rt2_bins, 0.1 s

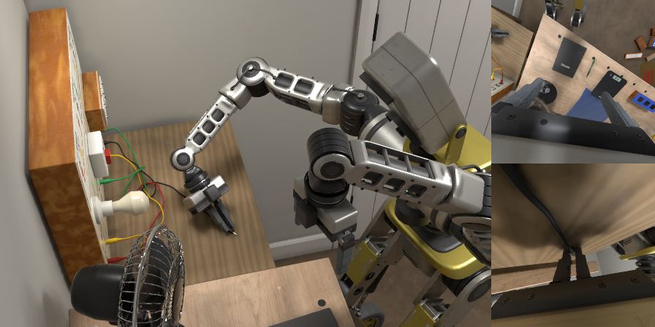R 395 -282 16, -21 72 -66, -96 -27 0, 10. L 437 162 472, 0 0 -100, 0 100 0, 110. Base. Camera 870 705 1367, -33 -61 -72, -87 50 -2

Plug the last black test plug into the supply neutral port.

0 128 128 131 128 128 126 254 128 128 128 128 128 128 0 128 128 128
